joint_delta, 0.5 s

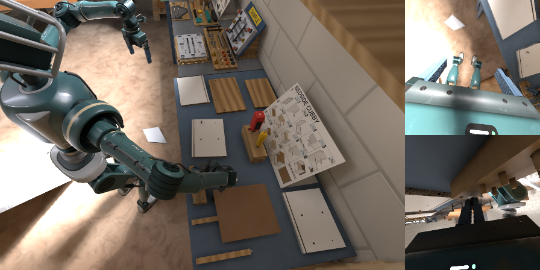R joints 20 99 -69 79 -24 81 -142, 225 -494 876, -4 78 -63, -100 -5 -1, 6. L joints 111 13 -88 81 -71 99 -109, 452 6 1140, 0 0 -100, 0 -100 0, 110. Torso joints 407. Base. Camera -32 -716 1712, 43 31 -85, 59 -81 1

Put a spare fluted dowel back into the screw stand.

R497480499481494501497494 L500496499495500501499500 B500500500
